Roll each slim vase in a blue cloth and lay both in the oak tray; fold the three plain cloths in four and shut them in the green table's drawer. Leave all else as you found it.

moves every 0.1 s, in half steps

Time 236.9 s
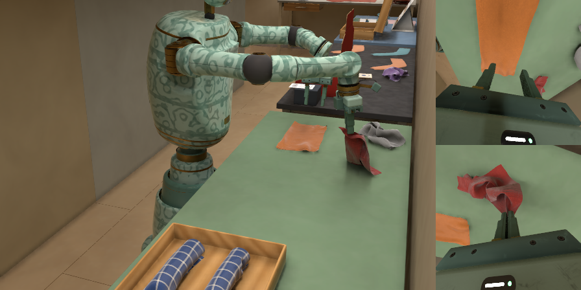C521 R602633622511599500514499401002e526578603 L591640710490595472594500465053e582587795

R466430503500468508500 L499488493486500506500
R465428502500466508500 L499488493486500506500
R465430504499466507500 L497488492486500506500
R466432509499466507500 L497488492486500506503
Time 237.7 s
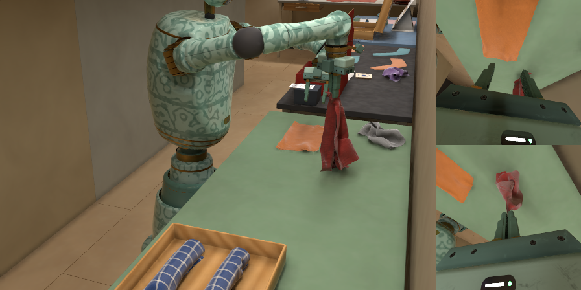C521 R587604626503600502560499420002e519559599 L591636707482586452594500465059e579591801

R460436520497464503500 L497488492483500506500
R462438521497466503500 L497490492484500507500
R465440521499468504500 L496488490484500507500
R469442520499470504500 L496488490484500507503
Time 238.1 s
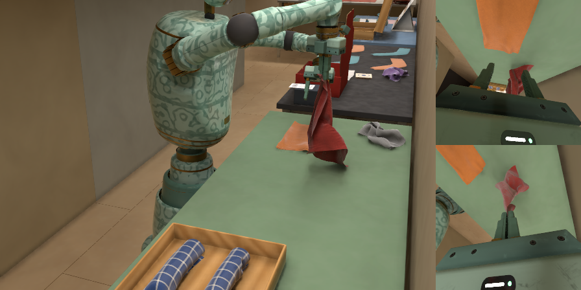C521 R579591630501600500578499438002e514550600 L590633705478579442594500465062e577594803

R476446521500470503500 L499486490483500506500
R480446523499470501500 L499488490483500506500
R483450523499472501500 L499488487483500506500
R485452524500476500500 L499488487482500507504
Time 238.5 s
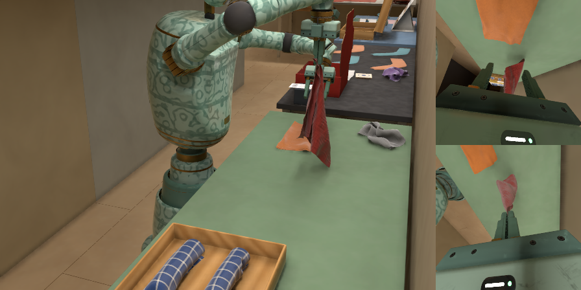C521 R575580635500600500590500456002e512543603 L590631702475570433594500465066e576597804

R489458523500478500500 L499488490486500506500
R493468518500482500500 L499490493490498504500
R496482510
L497498497496500501500
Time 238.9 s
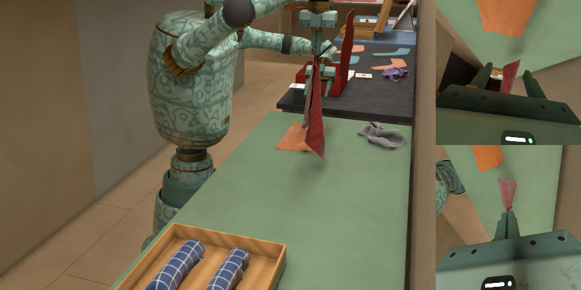C521 R573574638500600500594500465002e512538606 L590629701474565428594500466066e575598805

hold
L500498500500500500500
hold
hold
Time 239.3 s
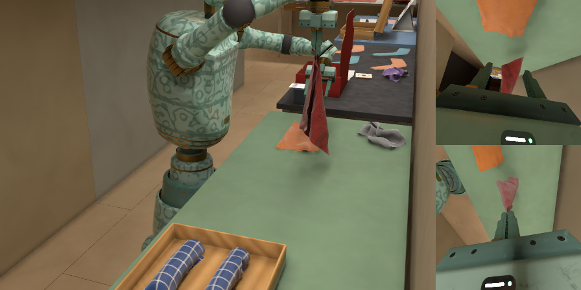C521 R574574638500600500594500465002e512538606 L590629701474564428594500466066e575599805

L497500500
hold
hold
hold
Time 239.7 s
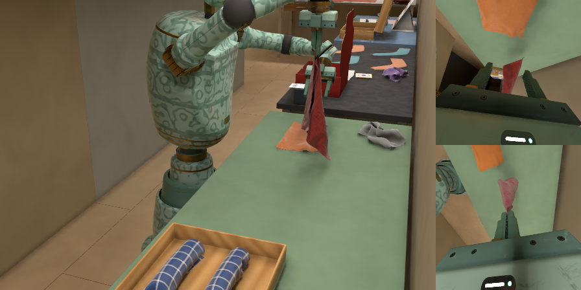C521 R574574638500600500594500465002e512539606 L590629701474564428594500465066e575599805

B500499500
B498494500
B496485500
B493475500
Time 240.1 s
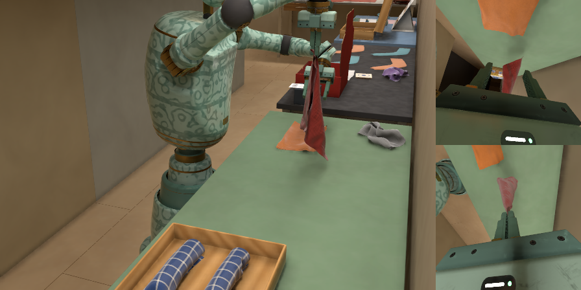C521 R571574635500600499594500465002e510539603 L588629698473564428594500465066e573599803

B490466501
B488459501
B487454501
B486451500
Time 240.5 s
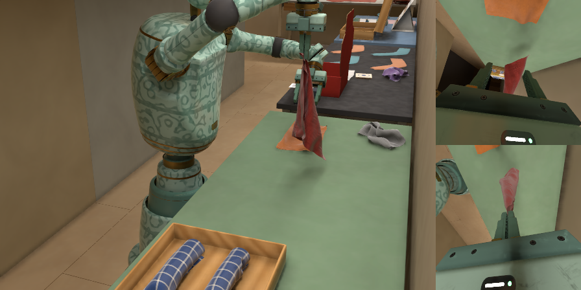C521 R560574620500600500594500465002e500538589 L576629682474564428594500466066e563599789

B486450500
B486451501
B487453501
B488459500
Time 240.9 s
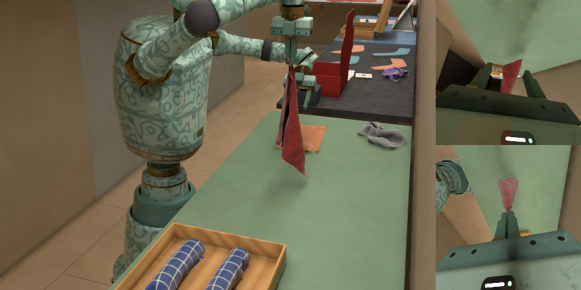C521 R547574602500600500594500465002e487539572 L564629665474564428594500466066e549599771

B490466500
B492474500
B496484500
hold
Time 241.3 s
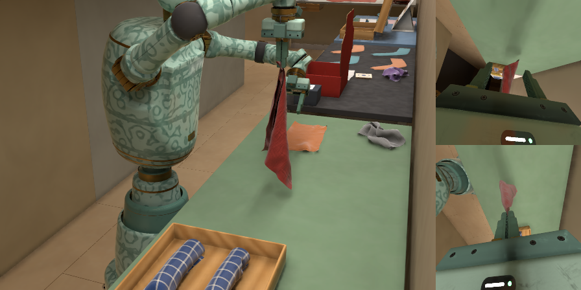C521 R541574594500600500594500465002e480539562 L558629657474564428594500466066e542599762

hold
hold
hold
hold
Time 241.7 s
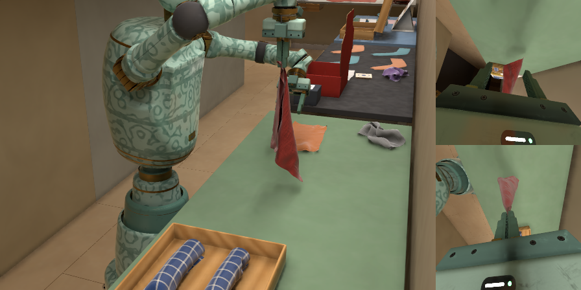C521 R542574595500600500594500465002e480538562 L558629657474564428594500466066e542599762

hold
hold
hold
hold
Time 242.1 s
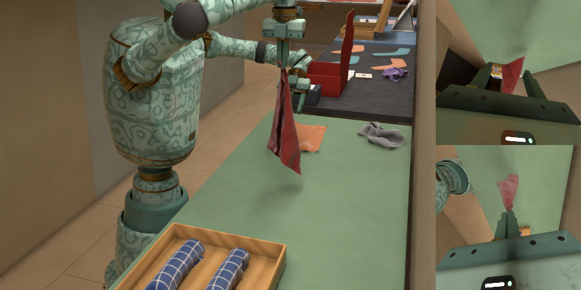C521 R542574595500600500594500465002e480539562 L558629657474564428594500466066e542599762

hold
hold
hold
hold
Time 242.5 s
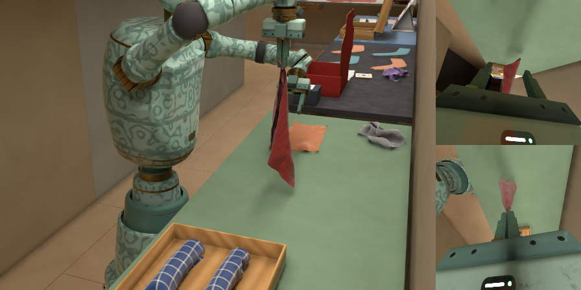C521 R542574595500600500594500465002e480539562 L558629657474564428594500466066e542599762

hold
hold
hold
hold
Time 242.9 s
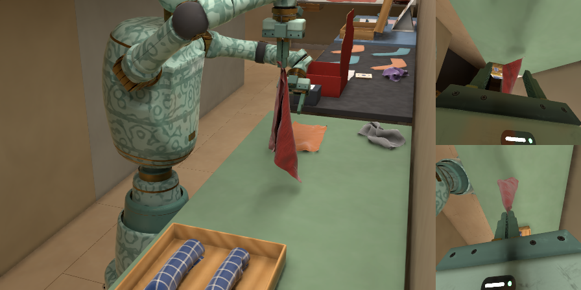C521 R542574595500600500594500465002e480539562 L558629657474564428594500466066e542599762

hold
hold
hold
hold
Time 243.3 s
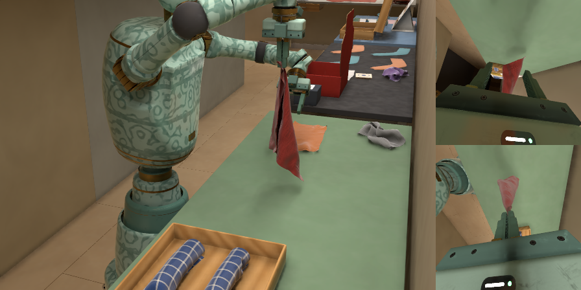C521 R542574595500600500594500465002e480539562 L558629657474564428594500466066e542599762

hold
hold
hold
hold
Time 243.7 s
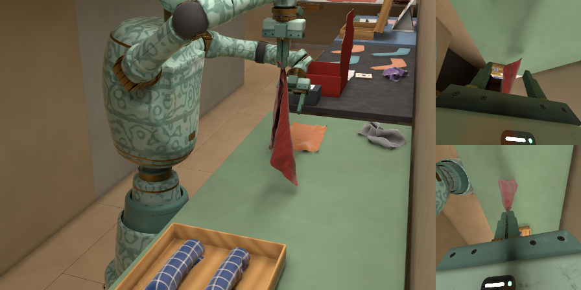C521 R542574595500600500594500465002e480539562 L558629657474564428594500466066e542599762

hold
hold
hold
hold
